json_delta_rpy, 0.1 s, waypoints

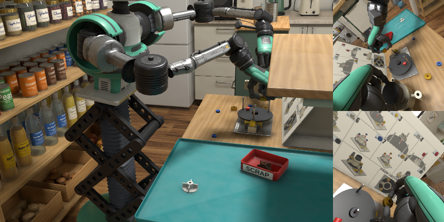R 599 -61 107, 3 -1 -100, 100 -4 3, 10, tips 18 29 107, 18 63 109, 6 45 63, -10 43 56, -22 42 51. L 567 147 149, 0 0 -100, -27 96 0, 27, tips 15 -18 124, 15 -74 125, 6 -45 63, -10 -43 56, -22 -42 51. Base. Camera 685 -1207 558, -33 86 -39, 94 34 -5

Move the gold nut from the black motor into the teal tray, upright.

{"right": {"position": {"x": -13.4, "y": -24.6, "z": 3.6}, "rotation": {"roll": 0.2, "pitch": 0.4, "yaw": 4.1}, "grip": 0.00, "thumb": {"thumb_x": -0.1, "thumb_y": 3.5, "thumb_z": -2.4}, "index": {"index_x": 1.4, "index_y": -6.9, "index_z": -3.1}, "middle": {"middle_x": 0.0, "middle_y": 0.1, "middle_z": 0.0}, "ring": {"ring_x": -0.1, "ring_y": 0.3, "ring_z": -0.2}, "little": {"little_x": 0.4, "little_y": 0.0, "little_z": 0.1}}, "left": {"position": {"x": -0.4, "y": -1.1, "z": 0.7}, "rotation": {"roll": 0.1, "pitch": -0.1, "yaw": -0.3}, "grip": 0.13, "thumb": {"thumb_x": 2.1, "thumb_y": -27.0, "thumb_z": -7.0}, "index": {"index_x": 3.2, "index_y": 26.9, "index_z": -7.9}, "middle": {"middle_x": 0.0, "middle_y": -0.1, "middle_z": 0.0}, "ring": {"ring_x": -0.1, "ring_y": -0.3, "ring_z": -0.3}, "little": {"little_x": 0.9, "little_y": 1.3, "little_z": 1.3}}, "base": {"forward": 0.0, "left": 0.2, "turn_left": 0.0}}
